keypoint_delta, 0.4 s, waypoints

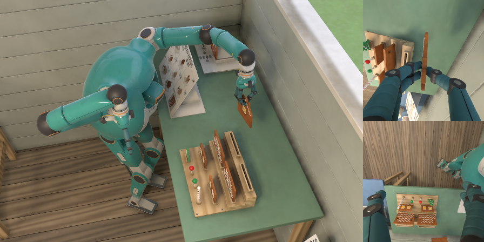R -254 1204 946, -1 100 0, -30 0 96, 126, tips 0 -84 140, 12 83 141, -12 83 141. L 258 1300 1210, 6 99 -14, 93 0 37, 2, tips 0 11 144, 12 -8 146, -12 -8 146. Base. Camera 2422, -2 76 64, 100 3 0

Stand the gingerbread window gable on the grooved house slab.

R500500500t500500500i500500500m500500500 L518503570518497506525503525t500478488i500518491m500518491 B500500500
